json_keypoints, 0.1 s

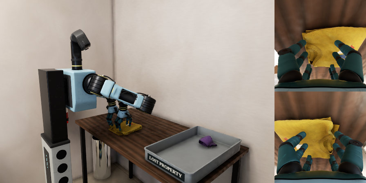R 360 -50 58, 10 14 -98, -99 0 -11, 71, tips 18 -44 131, 19 44 131, -19 44 131, -19 -44 131. L 359 54 56, 10 -14 -98, 99 0 11, 72, tips 18 44 131, 19 -44 131, -19 -44 131, -19 44 131. Base. Camera -402 -1123 562, 63 76 -18, 77 -64 0
{"right": {"points": [347.2, -67.1, 175.6, 405.1, -50.0, 62.3, 314.5, -50.0, 52.7], "thumb": [18.3, -43.6, 130.9], "index": [18.6, 43.7, 131.2], "middle": [-18.6, 43.8, 130.9], "ring": [-18.6, -44.0, 130.9]}, "left": {"points": [346.0, 70.7, 174.5, 404.1, 54.0, 61.1, 313.1, 54.2, 51.4], "thumb": [18.3, 44.0, 131.2], "index": [18.6, -43.8, 131.3], "middle": [-18.6, -43.6, 131.0], "ring": [-18.6, 43.6, 131.3]}, "base": [0.0, 0.0, 0.000]}

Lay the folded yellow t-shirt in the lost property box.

{"right": {"points": [349.4, -65.4, 164.1, 407.5, -48.2, 50.9, 316.6, -48.1, 41.2], "thumb": [18.3, -43.8, 130.9], "index": [18.6, 43.9, 130.8], "middle": [-18.6, 43.7, 130.6], "ring": [-18.6, -43.8, 130.6]}, "left": {"points": [347.8, 70.7, 163.0, 406.2, 53.8, 49.8, 314.9, 54.0, 39.9], "thumb": [18.3, 44.2, 131.2], "index": [18.6, -44.1, 131.3], "middle": [-18.6, -43.9, 131.0], "ring": [-18.6, 43.7, 131.2]}, "base": [-0.1, 0.0, 0.000]}
